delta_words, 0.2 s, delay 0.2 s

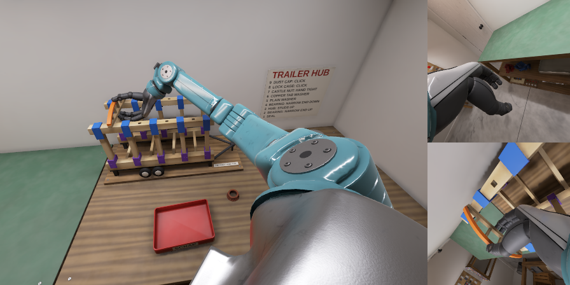R -322 316 576, -99 1 -15, 0 100 2, 36, tips 15 18 124, 21 69 125, 4 70 125. L -553 328 -207, 0 100 -1, 87 0 -50, 50, tips 15 -14 124, 22 -80 125, 4 -79 126. Base. Head -60 39. Camera 571, 0 63 78, 100 0 0

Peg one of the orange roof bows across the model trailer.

R right 1 tipaway 0 open 7t500496500i500504500m500504500 L right 0 close 1t500501500i500500500m500499500 B500500500
